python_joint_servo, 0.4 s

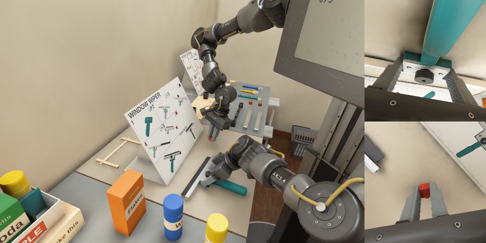R joints 37 64 -102 130 -33 -62 -70, 226 -345 49, 19 -4 -98, 25 -97 9, 17. L joints 37 0 -103 88 -12 -60 75, 330 -157 19, 37 -42 -83, 75 66 0, 71. Torso joints 894. Base. Camera 630 346 594, -30 -81 -51, -94 34 2
right.servo_j([0.642, 1.119, -1.785, 2.262, -0.583, -1.079, -1.220])
right.gripper.move(0.017)
left.servo_j([0.651, -0.007, -1.792, 1.531, -0.215, -1.048, 1.302])
left.gripper.move(0.071)
torso.move(0.894)
base.move(0.000, 0.000, 0.000)

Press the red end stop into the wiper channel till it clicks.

right.servo_j([0.632, 1.090, -1.771, 2.245, -0.654, -1.069, -0.842])
right.gripper.move(0.000)
left.servo_j([0.650, -0.007, -1.789, 1.531, -0.221, -1.049, 1.302])
left.gripper.move(0.061)
